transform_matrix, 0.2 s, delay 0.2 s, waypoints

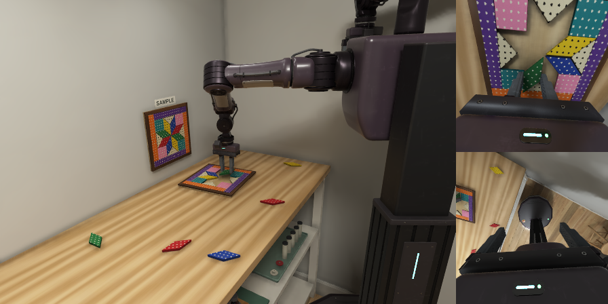R 306 27 471, 0 0 -100, 0 -100 0, 110. L 356 533 36, 0 0 -100, 40 92 0, 34. Base. Camera -807 433 528, 94 8 -33, 7 -100 -4
right matrix: 1.000 0.001 -0.002 0.306 0.001 -1.000 -0.002 0.027 -0.002 0.002 -1.000 0.471; gripper: 0.110
left matrix: -0.917 0.399 -0.002 0.356 0.399 0.917 0.003 0.533 0.003 0.002 -1.000 0.036; gripper: 0.034
base: 0.000 0.000 0.000

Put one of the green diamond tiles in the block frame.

right matrix: 1.000 0.001 -0.001 0.306 0.001 -1.000 -0.001 0.027 -0.001 0.001 -1.000 0.471
left matrix: -0.914 0.405 -0.001 0.354 0.405 0.914 0.002 0.536 0.001 0.001 -1.000 0.034; gripper: 0.000
base: 0.000 0.000 -0.001
